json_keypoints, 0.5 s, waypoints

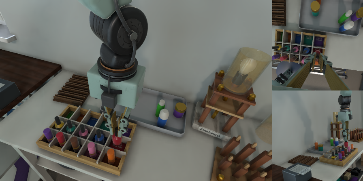R 718 -36 144, 0 0 -100, 58 -81 0, 15. Base. Camera 556 -288 589, 50 55 -67, 79 -61 9
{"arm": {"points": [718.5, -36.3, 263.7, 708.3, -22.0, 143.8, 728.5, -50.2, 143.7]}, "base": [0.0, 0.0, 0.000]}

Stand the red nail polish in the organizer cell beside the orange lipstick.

{"arm": {"points": [718.1, -35.9, 224.9, 710.1, -24.2, 104.9, 726.3, -46.9, 104.9]}, "base": [0.1, 0.0, 0.000]}
